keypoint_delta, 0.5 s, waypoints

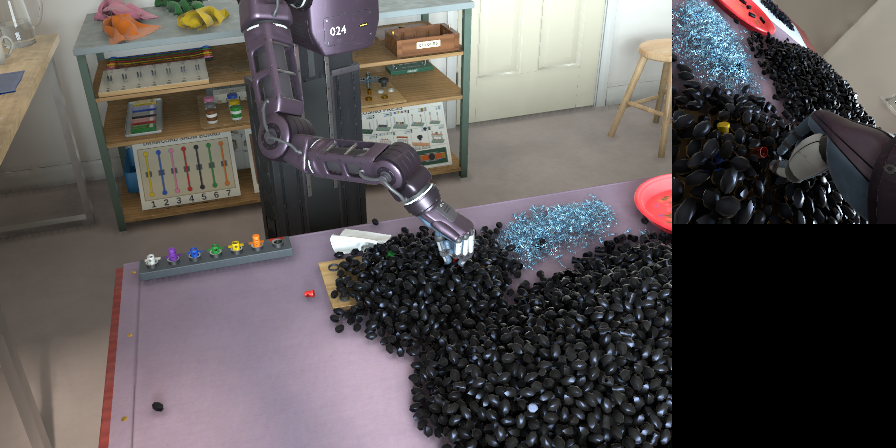R 164 688 1070, 1 100 0, 92 0 -39, 3, tips 13 28 105, 13 51 105, 5 37 63, -8 34 56, -18 33 50. Base. Camera 733, -3 49 87, 100 7 0

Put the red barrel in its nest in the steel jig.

R507490512494500503504500498t499497500i499504500m499500500r500500500l499500499 B500500500
